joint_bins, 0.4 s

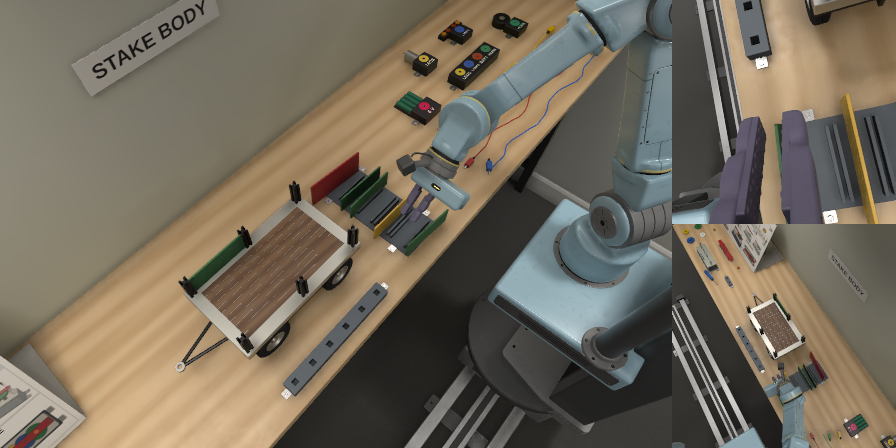R joints 30 21 73 126 29 25 93, 378 312 995, 4 69 -72, 100 -5 0, 12. Torso joints 425. Base. Camera 148 745 1740, 36 -37 -86, -74 -67 -2

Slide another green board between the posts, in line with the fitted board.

181 116 172 159 171 124 88 43 128 128 128 128
